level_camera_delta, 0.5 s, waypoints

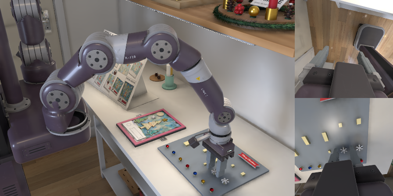R 206 682 746, 0 100 1, 49 1 -87, 36. L -518 594 1324, 0 100 -1, 49 -1 -87, 94. Base. Camera 1495, -1 48 88, 100 3 0

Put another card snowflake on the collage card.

R500505500500499500500 L500500501501500501500 B500500500
